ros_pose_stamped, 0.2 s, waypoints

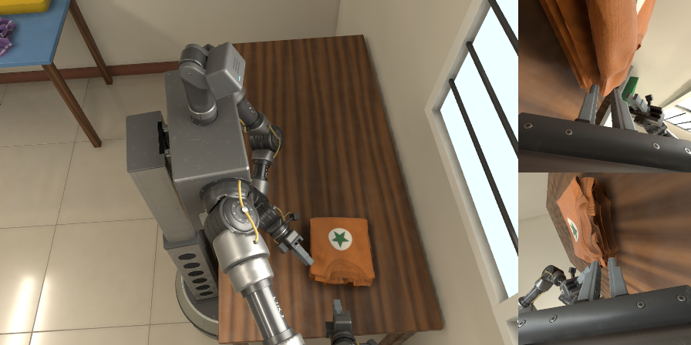R 336 -391 96, 17 83 -53, -11 -52 -85, 13. L 288 -222 66, 55 -71 -45, 27 -36 89, 20. Base. Camera 95 -693 1427, 6 53 -85, 98 -18 -4
right_pose: {position: {x: 0.3358, y: -0.3907, z: 0.0956}, orientation: {x: -0.869, y: 0.088, z: -0.047, w: 0.484}}
right_gripper: {position: 0.0132}
left_pose: {position: {x: 0.2878, y: -0.2219, z: 0.0657}, orientation: {x: 0.806, y: 0.274, z: 0.169, w: 0.497}}
left_gripper: {position: 0.0198}
base: {forward: 0.0000, left: 0.0000, turn_left: 0.000}

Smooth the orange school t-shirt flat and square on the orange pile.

left_pose: {position: {x: 0.2750, y: -0.2163, z: 0.0672}, orientation: {x: 0.808, y: 0.275, z: 0.167, w: 0.494}}
